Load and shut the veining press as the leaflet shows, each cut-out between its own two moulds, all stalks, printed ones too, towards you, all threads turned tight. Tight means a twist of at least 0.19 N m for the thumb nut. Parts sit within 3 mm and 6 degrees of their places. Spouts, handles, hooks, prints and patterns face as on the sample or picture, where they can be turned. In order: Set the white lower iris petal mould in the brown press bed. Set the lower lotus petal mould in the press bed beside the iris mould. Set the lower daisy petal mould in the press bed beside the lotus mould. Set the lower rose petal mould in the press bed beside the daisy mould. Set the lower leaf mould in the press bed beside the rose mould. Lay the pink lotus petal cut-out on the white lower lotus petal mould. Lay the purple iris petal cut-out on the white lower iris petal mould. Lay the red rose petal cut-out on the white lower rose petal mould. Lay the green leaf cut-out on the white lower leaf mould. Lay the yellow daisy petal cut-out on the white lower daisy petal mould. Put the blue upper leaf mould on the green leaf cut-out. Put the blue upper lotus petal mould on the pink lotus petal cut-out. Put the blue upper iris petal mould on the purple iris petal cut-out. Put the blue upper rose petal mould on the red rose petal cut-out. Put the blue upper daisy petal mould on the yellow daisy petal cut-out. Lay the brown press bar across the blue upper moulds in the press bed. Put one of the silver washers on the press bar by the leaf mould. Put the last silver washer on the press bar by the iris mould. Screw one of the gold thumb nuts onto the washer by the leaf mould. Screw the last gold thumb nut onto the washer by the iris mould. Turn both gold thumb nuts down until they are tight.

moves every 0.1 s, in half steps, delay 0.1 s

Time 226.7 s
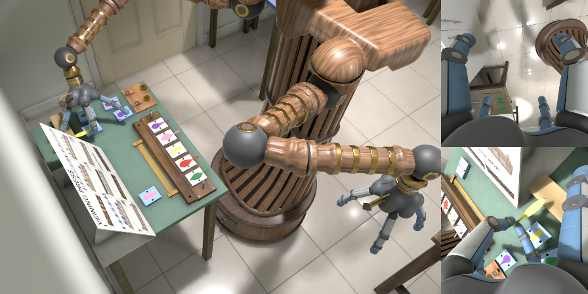C556 R396825489528582451458557571002t500490679i636500666m500512679r361500663e432741607 L625761368500600500405500532195t500610679i610500679m500390679r390500679e524696380

R628482528504496501500e524462560
R632488511506496501500e516460535 Le493500504
R632490492506496501500e505460511
R633496482506496501500e496456491
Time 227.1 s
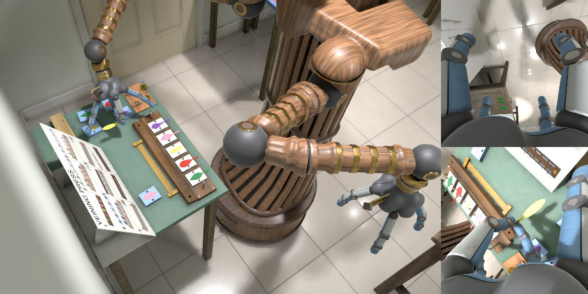C556 R423823492527585455455553572002t500490679i636500666m500512679r361500663e437731617 L625761368500600500405500532195t500610679i610500679m500390679r390500679e524695381

R631496472505496503500
R630500468505496503500
R629504464507496503500
R627506464507496503500e474462424
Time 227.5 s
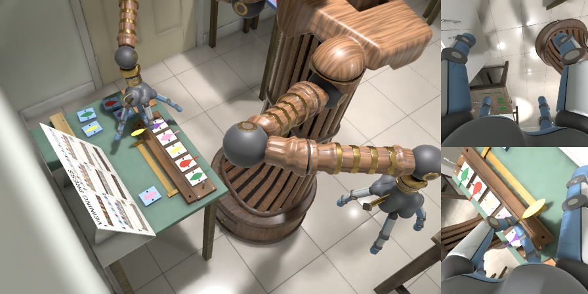C556 R451823485526588459452548573002t500490679i636500666m500512679r361500663e433720609 L625761368500600500405500532195t500610679i610500679m500390679r390500679e523695381

R626512467505496503500e475472418
R618518471504496501500e476490413
R594526480504498501500
R568532493e485548462
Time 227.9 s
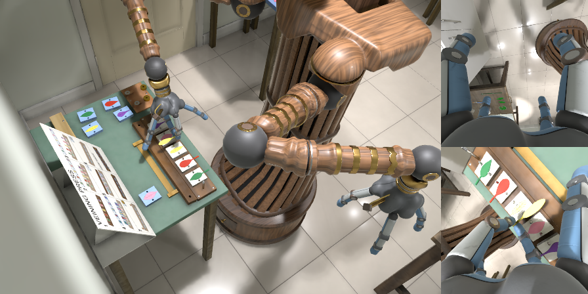C556 R476827478525590463450544574002t500490679i636500666m500512679r361500663e428716592 L625761367500600500405500532195t500610679i610500679m500390679r390500679e524696381

R545530498e491578498
R521524501500500500500e497574507
R507516503e499544506
Re500514500
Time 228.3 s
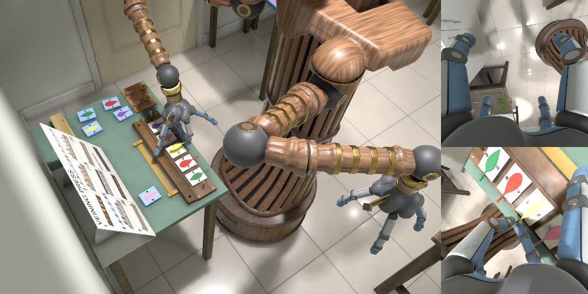C556 R481833478524590464449544574002t500490679i636500666m500512679r361500663e427730592 L625761368500600500405500532195t500610679i610500679m500390679r390500679e524696381

hold
hold
R500500502
R500504502
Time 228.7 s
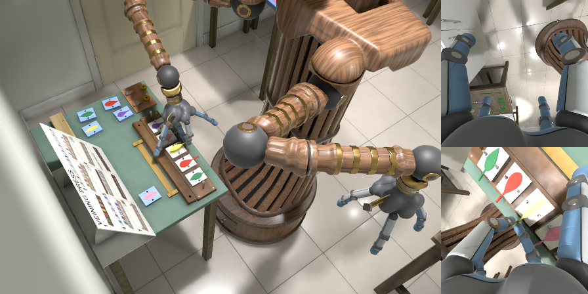C556 R482833478525590464449544574002t500490679i636500666m500512679r361500663e427730592 L626761368500600500405500532195t500610679i610500679m500390679r390500679e524696381

R501508504500498500500
R503512503e501524504
R502512501e502534508
R500510502e504538509
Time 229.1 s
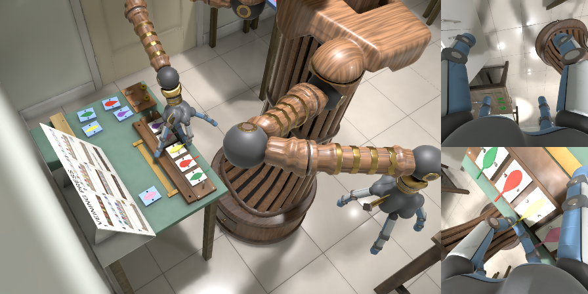C556 R482836478525590464449544574002t500490679i636500666m500512679r361500663e427734593 L625761368500600500405500532195t500610679i610500679m500390679r390500679e524696381

R500508502e504532507
Re503522503
hold
hold
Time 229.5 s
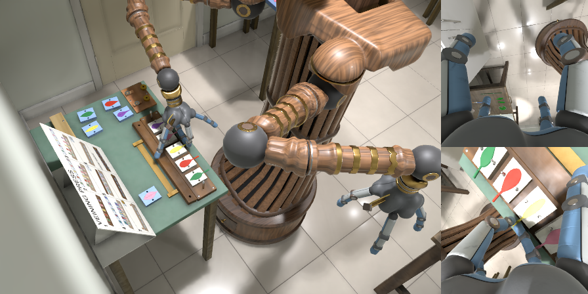C556 R482837478525590464449544574002t500490679i636500666m500512679r361500663e428739594 L625761368500600500405500532195t500610679i610500679m500390679r390500679e524696381

hold
Rt500502499i505500496m501498499
Rt500501500i502500499m500499500
Rt500499500i501500500m500501500
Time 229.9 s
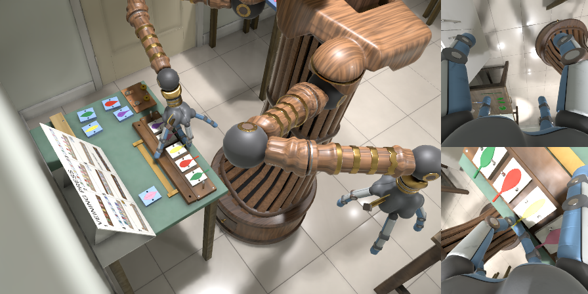C556 R482837478525590464449544574003t500490680i637500666m500512680r361500663e428739594 L625761368500600500405500532195t500610679i610500679m500390679r390500679e524696381

Rt500499500m500501500
Rt500498500i499500501m500502500
Rt500497500m500503500
Rt500494500i502500499m500505500r499500499
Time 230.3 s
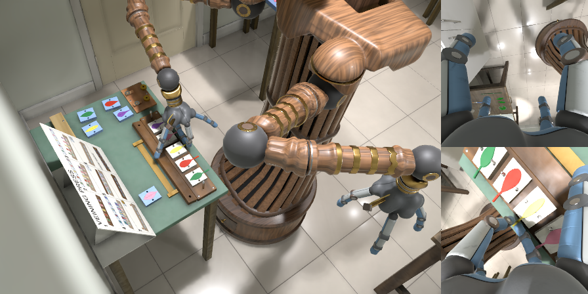C556 R482837478525590464449544574007t500487680i636500666m500514680r361500663e428739594 L625761368500600500405500532195t500610679i610500679m500390679r390500679e524696381

Rt500495499i506500495r496500497
Ri507500494m500502499r495500496
Rr495500496
R500496502
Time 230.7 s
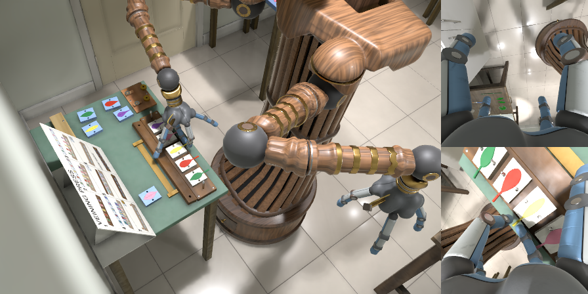C556 R482837478525590464449544574015t500482679i640500663m500517679r356500659e428739594 L625761368500600500405500532195t500610679i610500679m500390679r390500679e524696381

R500478502500498502500i505500496
R500460500505490505500r499500499
R497458495519464518500i505500496e485474434
R495468489532440532500i503500497e481512390
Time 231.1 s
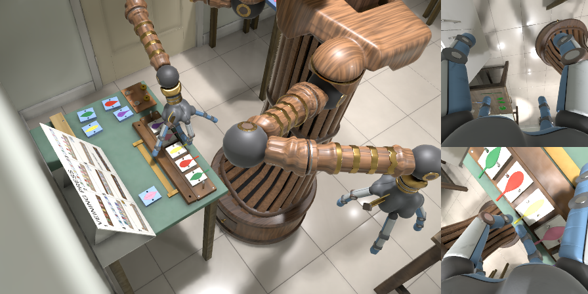C556 R481830478523593472437536569015t500482679i644500659m500517678r355500658e426734589 L625761368500600500405500532195t500610679i610500679m500390679r390500679e524695381

R497480486533434537500e484508366
R497492488527440537500i502500498e489472365
R499496494517454531500i504500496
R502498500511472520500i504500496
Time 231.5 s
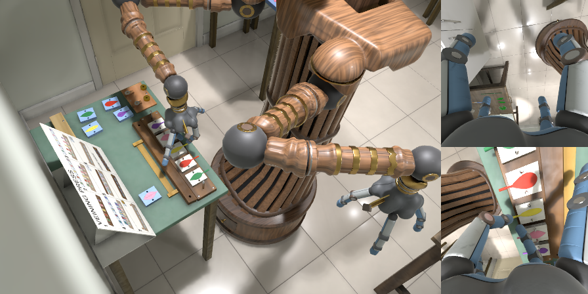C556 R479828476504600498408505539015t500482679i643500660m500517678r354500657e424730563 L625761367500600500405500532195t500610679i610500679m500390679r390500679e524696381

R501498504504486509500
R499498502501496504500
Ri503500497
hold
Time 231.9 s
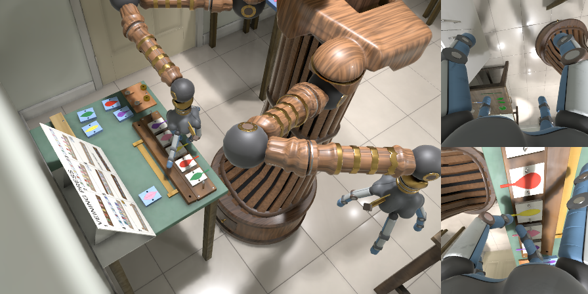C556 R479828476500600500406500534015t500482679i643500660m500517678r354500657e424728559 L625761368500600500405500532195t500610679i610500679m500390679r390500679e524695381

Ri503500497
hold
R493498506500498500500t500494500m500506500
R478500511500494500500t500488500i503500497m500512500
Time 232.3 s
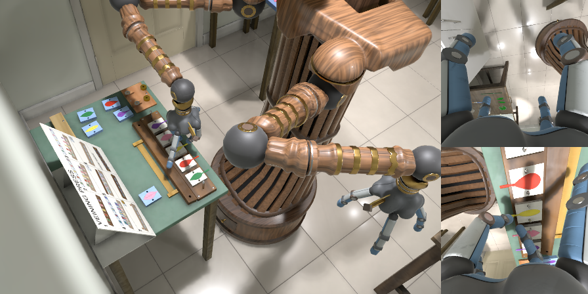C556 R478828476500600500406500533018t500481679i642500661m500518678r354500657e424728560 L626761367500600500405500532195t500610679i610500679m500390679r390500679e524696381

R454500521500490500500t500484500m500517500
R425500530500484500500t500483500m500518501e499486566
R400498537498478499500t500483500i503500497m500519501e504476579
R387498543498476500500t500487500m500515500
